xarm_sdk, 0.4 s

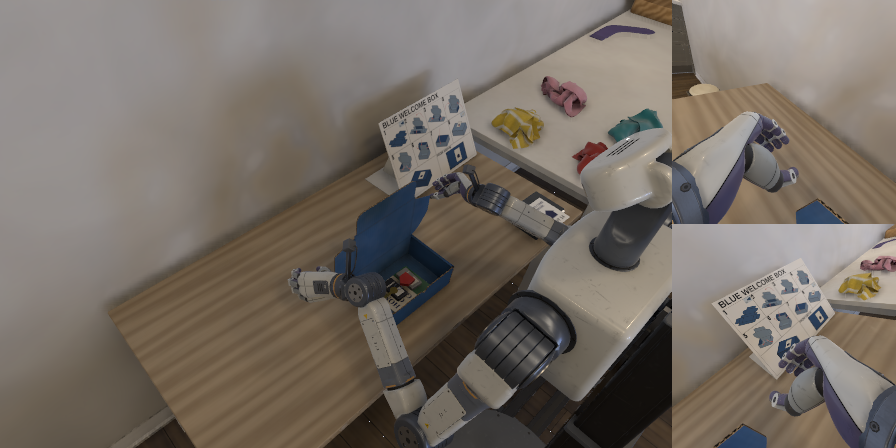R 589 -252 170, 70 37 -60, 46 -89 -1, 38, tips 15 20 124, 21 73 126, 4 73 126, -13 74 122, -27 76 109. L 598 240 169, 69 -39 -61, -48 -88 2, 38, tips 15 -20 124, 21 -73 125, 4 -73 125, -12 -74 121, -27 -76 109. Base. Camera -41 718 1169, 52 -46 -72, -66 -75 1
right.set_servo_cartesian([589.1, -252.4, 169.9, -179.2, -52.9, 26.9])
right.set_gripper_position(337)
right.move_thumb(14.8, 20.3, 124.4)
right.move_index(20.9, 73.4, 125.7)
right.move_middle(3.5, 73.3, 125.7)
right.move_ring(-12.7, 73.8, 121.5)
right.move_little(-27.3, 75.6, 109.0)
left.set_servo_cartesian([598.4, 239.8, 168.8, 178.5, -52.6, -27.3])
left.set_gripper_position(338)
left.move_thumb(14.6, -20.1, 124.3)
left.move_index(20.7, -73.0, 125.2)
left.move_middle(3.9, -73.5, 124.9)
left.move_ring(-12.3, -74.3, 121.1)
left.move_little(-27.3, -76.4, 109.2)
base.move(0.0, 0.0, 0.0)

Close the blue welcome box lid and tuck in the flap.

right.set_servo_cartesian([596.5, -234.3, 169.2, -179.4, -53.0, 27.1])
right.set_gripper_position(342)
right.move_thumb(14.8, 19.8, 124.6)
right.move_index(20.9, 73.6, 125.8)
right.move_middle(3.5, 73.5, 125.7)
right.move_ring(-12.7, 73.7, 121.6)
right.move_little(-27.3, 76.4, 109.0)
left.set_servo_cartesian([601.2, 226.7, 169.0, 178.5, -52.7, -27.4])
left.set_gripper_position(339)
left.move_thumb(14.6, -20.0, 124.6)
left.move_index(20.6, -73.3, 125.6)
left.move_middle(3.9, -73.6, 124.9)
left.move_ring(-12.3, -74.8, 121.1)
left.move_little(-27.3, -76.3, 109.2)
base.move(0.0, 0.1, 0.0)
